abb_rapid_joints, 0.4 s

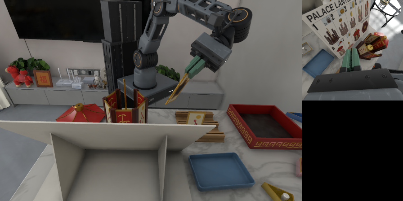R joints 8 21 81 -55 84 -105, 514 -214 290, -13 -80 -58, -93 -11 35, 3. Torso joints 352. Base. Camera 744 -574 462, -61 56 -56, 66 75 4
MoveAbsJ [7.6,20.9,81.4,-54.7,84.1,-104.8], vmax, fine, tool0;
g_MoveTo 3.2;
Set_torso [352.0];
Set_base [0.0,0.0,0.0];

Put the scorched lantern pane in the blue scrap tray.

MoveAbsJ [2.5,33.0,71.7,-58.9,72.3,-125.4], vmax, fine, tool0;
g_MoveTo 0.1;
